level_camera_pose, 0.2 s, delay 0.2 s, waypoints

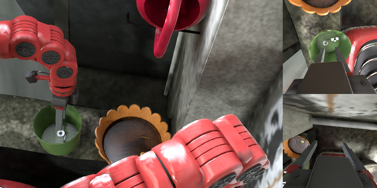R 196 731 249, 0 100 0, -12 0 -99, 80. L -151 910 542, -10 99 -13, -8 -14 -99, 32. Camera 1271, 7 81 58, 100 -9 0
R549683312500600500488500401080 L462728385490599487492486401032

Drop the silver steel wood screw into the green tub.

L474711384489599488492487401080
